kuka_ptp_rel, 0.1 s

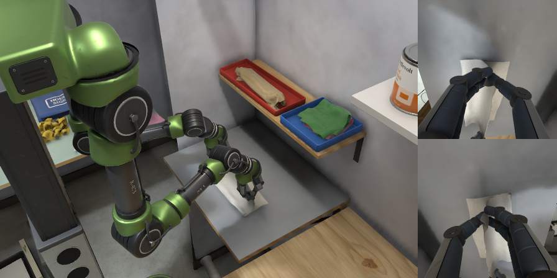R joints -18 -9 106 -18 -53 -154, 480 -124 967, 11 0 -99, -99 5 -11, 0, tips 0 -7 146, 12 3 146, -12 3 148. L joints -23 -7 103 -20 -54 -151, 484 87 965, 10 0 -99, 99 0 10, 0, tips 0 8 146, 12 0 146, -12 -5 148. Torso joints 816. Base. Camera -50 -884 1997, 35 68 -64, 86 -50 -7

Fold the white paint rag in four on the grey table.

R: PTP_REL {A1 0.31, A2 0.86, A3 -1.74, A4 0.04, A5 0.93, A6 -0.03}
L: PTP_REL {A1 0.33, A2 0.84, A3 -1.73, A4 0.02, A5 0.95, A6 0.00}
